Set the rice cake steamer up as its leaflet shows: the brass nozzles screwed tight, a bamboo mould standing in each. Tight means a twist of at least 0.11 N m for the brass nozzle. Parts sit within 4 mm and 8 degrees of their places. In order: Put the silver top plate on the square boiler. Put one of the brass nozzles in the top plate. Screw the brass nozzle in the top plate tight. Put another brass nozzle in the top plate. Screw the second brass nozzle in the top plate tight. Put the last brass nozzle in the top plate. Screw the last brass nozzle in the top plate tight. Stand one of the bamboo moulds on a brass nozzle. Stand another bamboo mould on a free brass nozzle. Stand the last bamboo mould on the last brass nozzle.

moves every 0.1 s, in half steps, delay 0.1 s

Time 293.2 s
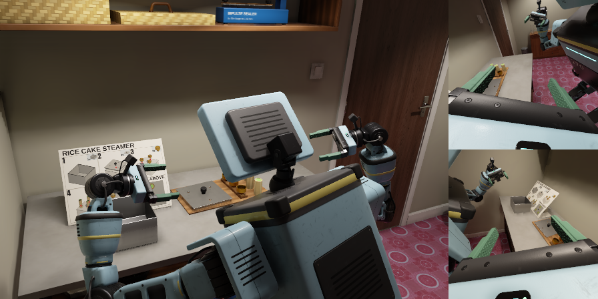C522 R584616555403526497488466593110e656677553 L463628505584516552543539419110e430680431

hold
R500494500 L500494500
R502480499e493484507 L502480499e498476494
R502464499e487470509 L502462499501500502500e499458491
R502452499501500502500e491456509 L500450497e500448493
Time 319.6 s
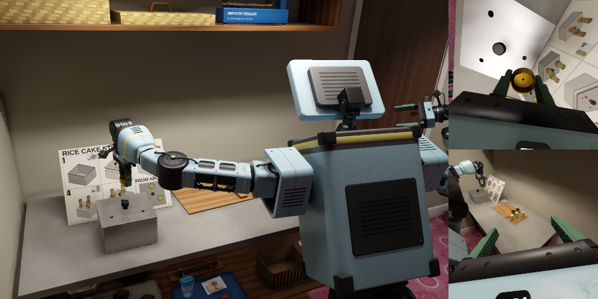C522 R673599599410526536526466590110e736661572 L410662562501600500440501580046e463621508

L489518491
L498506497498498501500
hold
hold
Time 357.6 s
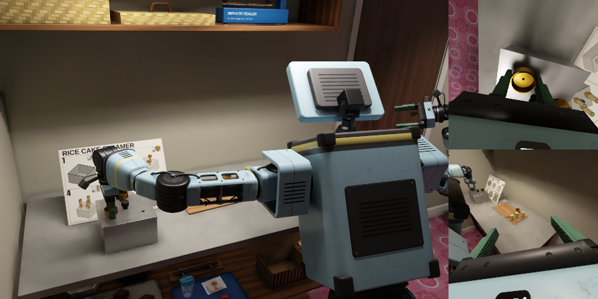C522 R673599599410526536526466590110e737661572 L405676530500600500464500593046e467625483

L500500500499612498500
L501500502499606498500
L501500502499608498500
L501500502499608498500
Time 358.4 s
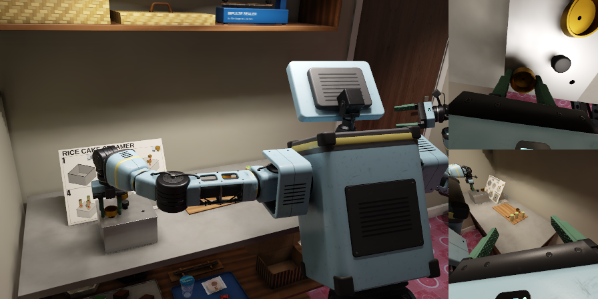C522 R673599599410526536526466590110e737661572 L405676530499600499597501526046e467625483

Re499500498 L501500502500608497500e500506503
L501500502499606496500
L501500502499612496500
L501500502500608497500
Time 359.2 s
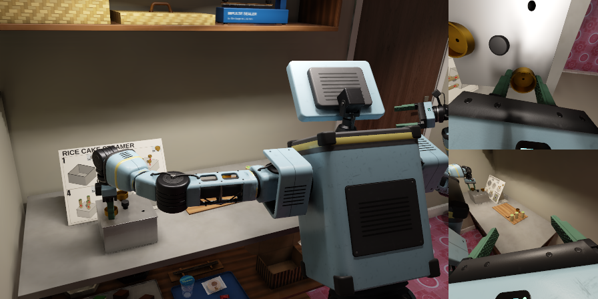C522 R673599599410526536526466590110e736661572 L405676530500600500519500402046e467625483

L500502500499600498500
L500500500499562498500
L500500500499522498500
hold
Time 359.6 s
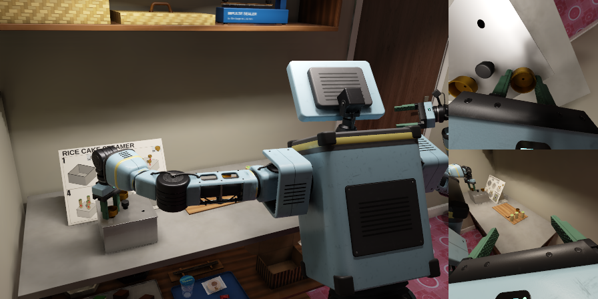C522 R673599599410526536526466590110e736661572 L405676530500600500454500411046e466625483

hold
L500500500498496501510
L500500500498486501509
L500500500500450500500
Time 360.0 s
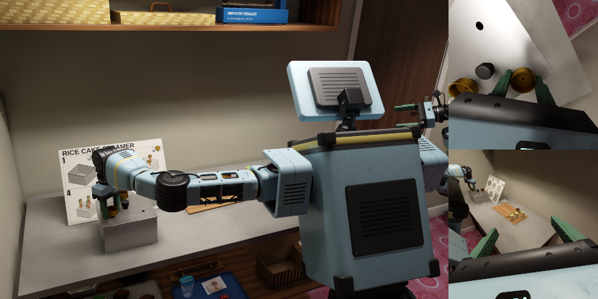C522 R673599599410526536526466590110e736661572 L405676530500600500454500411054e466625483

L500500500500412500500
L500502500498396501500
L500500500500394503500
L500500500500394503500
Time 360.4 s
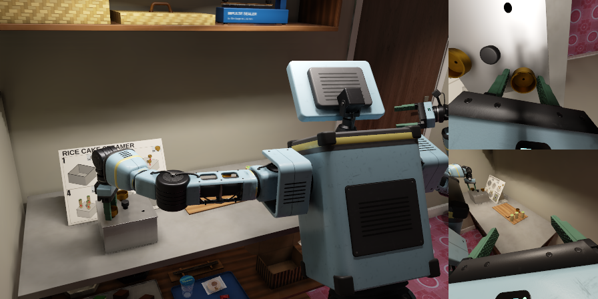C522 R673599599410526536526466590110e736661572 L405676530500600499509499400055e466624483

L502500499501392502500
L500500500501392502500
L499500498500394503500
L500500500500394503500
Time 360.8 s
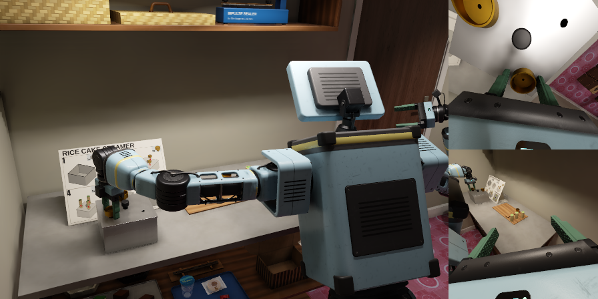C522 R673599599410526536526466590110e736661572 L406676530500600499579500438055e466624483

L500500500501394502500e499504498
L500500500501392502500
L500500500500392503500
L500500500498392501500
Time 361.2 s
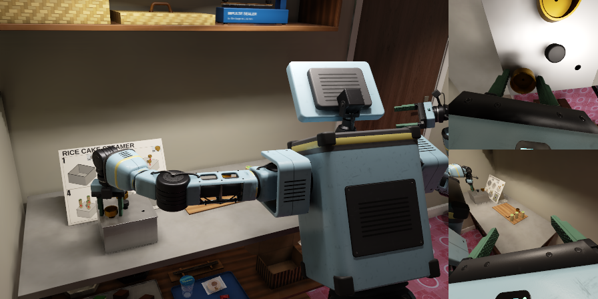C522 R673599599410526536526466590110e737661572 L406676530500600499599500515055e466624483

L500500500500392500500
L500500500501392502500
L500500500500392503500
L500500500500394503500
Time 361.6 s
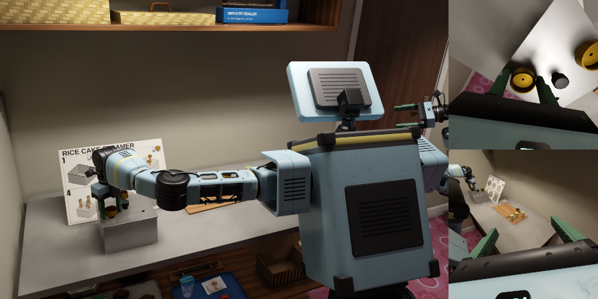C522 R673599599410526536526466590110e737661572 L406676530500600499556501583055e466624483

Re499500498 L500500500500394503500e500506500
L500500500501392502500
L500500503501390502500
L502502499498392501500
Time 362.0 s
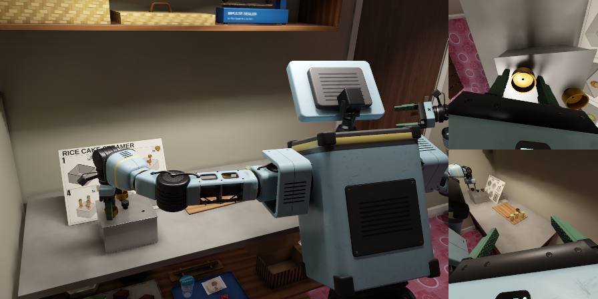C522 R673599599410526536526466590110e737661572 L405676530500600500479500598055e466624483

L500500500498394501500
L500500500500394500500
L500500500501394502500
L500500500500392503500
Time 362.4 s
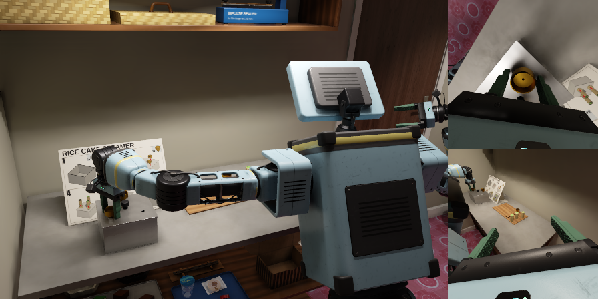C522 R673599599410526536526466590110e737661572 L406676530501600499414501551055e466624483

L500498500500392503500
Re498500501 L500500500501394502500e500506500
L500500500501402502492
L500500500500442500500
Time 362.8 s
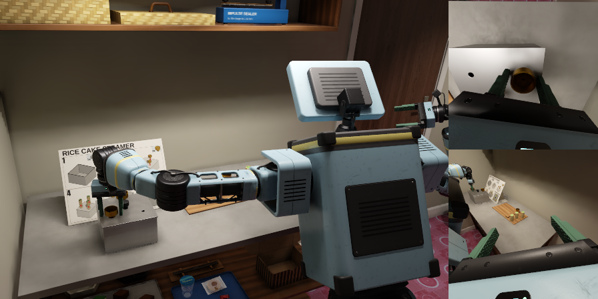C522 R673599599410526536526466590110e737661572 L406676530500600499404500472055e466624483

L500502500499492498492
L500500500499546498500
L500500500500588500492
L500500500502606499500
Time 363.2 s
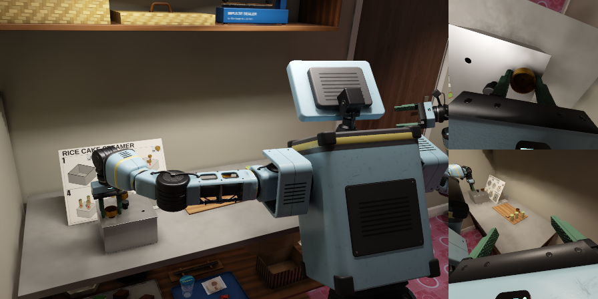C522 R673599599410526536526466590110e736661572 L406676530500600499408500462046e466624483

L500500500500606497500
L500500500500606497500
L500500500500608497500
L500500500499606498500
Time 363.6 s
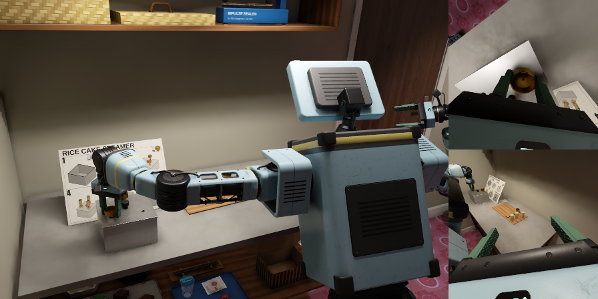C522 R673599599410526536526466590110e736661572 L405676530500600499409500541046e466624483

L500500500499608498500
L500500500498608497500e497504502
L500500500498608497500
L500500500498606497500
